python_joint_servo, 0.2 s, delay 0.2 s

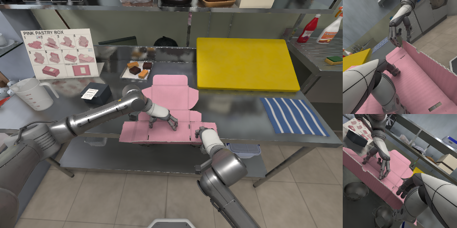R joints -7 17 -40 133 -23 -66 35, 471 -127 896, 37 6 -93, 92 14 37, 39, tips 14 23 134, 25 79 135, 7 79 135, -10 44 71. L joints 46 38 -55 103 77 -61 -31, 574 46 866, 1 -2 -100, 1 100 -2, 104, tips 9 8 133, 26 -112 135, 7 -113 135, -11 -43 71. Torso joints 780. Base. Head 0 49. Camera 128 2 1477, 66 0 -75, 0 -100 0
right.servo_j([-0.120, 0.298, -0.692, 2.313, -0.406, -1.160, 0.612])
right.gripper.move(0.039)
right.move_thumb(0.014, 0.023, 0.134)
right.move_index(0.025, 0.079, 0.135)
right.move_middle(0.007, 0.079, 0.135)
right.move_ring(-0.010, 0.044, 0.071)
left.servo_j([0.797, 0.661, -0.958, 1.797, 1.346, -1.066, -0.547])
left.gripper.move(0.104)
left.move_thumb(0.009, 0.008, 0.133)
left.move_index(0.026, -0.112, 0.135)
left.move_middle(0.007, -0.113, 0.135)
left.move_ring(-0.011, -0.043, 0.071)
torso.move(0.780)
base.move(0.000, 0.000, 0.000)
head.move(0.001, 0.850)

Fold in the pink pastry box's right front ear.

right.servo_j([0.044, 0.308, -0.637, 2.244, -0.223, -1.298, 0.592])
right.move_index(0.025, 0.078, 0.136)
right.move_middle(0.007, 0.078, 0.135)
left.servo_j([0.810, 0.642, -0.992, 1.770, 1.322, -1.094, -0.530])
left.gripper.move(0.102)
left.move_thumb(0.010, 0.006, 0.134)
left.move_middle(0.007, -0.112, 0.138)
left.move_ring(-0.011, -0.044, 0.071)
torso.move(0.779)
head.move(0.004, 0.850)
